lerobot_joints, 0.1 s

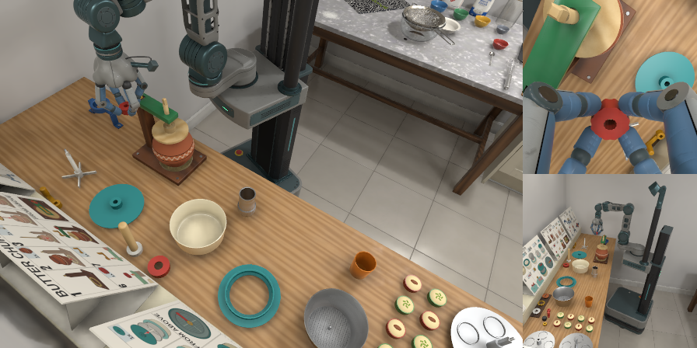R joints -15 4 -8 112 -1 75 5, 503 102 281, 1 1 -100, 99 12 1, 31, tips 0 -25 156, 25 0 157, 0 25 157, -25 0 157. Torso joints 583. Base. Camera 676 874 921, -42 -46 -79, -80 60 7
{"j1.pos": -15.2, "j2.pos": 4.1, "j3.pos": -7.8, "j4.pos": 112.2, "j5.pos": -0.9, "j6.pos": 75.0, "j7.pos": 5.1, "grip.pos": 19, "thumb_x.pos": 0.0, "thumb_y.pos": -24.9, "thumb_z.pos": 156.3, "index_x.pos": 25.0, "index_y.pos": 0.0, "index_z.pos": 156.6, "middle_x.pos": 0.0, "middle_y.pos": 25.3, "middle_z.pos": 156.6, "ring_x.pos": -24.8, "ring_y.pos": 0.0, "ring_z.pos": 156.7, "t1.pos": 583.2, "forward.pos": 0.0, "left.pos": 0.0, "turn_left.pos": 0.0}

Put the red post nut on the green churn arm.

{"j1.pos": -9.7, "j2.pos": -0.3, "j3.pos": -14.3, "j4.pos": 114.7, "j5.pos": 0.1, "j6.pos": 79.7, "j7.pos": -15.0, "grip.pos": 10, "thumb_x.pos": 0.0, "thumb_y.pos": -15.2, "thumb_z.pos": 152.2, "index_x.pos": 5.5, "index_y.pos": 0.0, "index_z.pos": 147.3, "middle_x.pos": 0.0, "middle_y.pos": 6.6, "middle_z.pos": 147.6, "ring_x.pos": -4.4, "ring_y.pos": 0.0, "ring_z.pos": 146.3, "t1.pos": 583.2, "forward.pos": 0.0, "left.pos": 0.0, "turn_left.pos": 0.0}
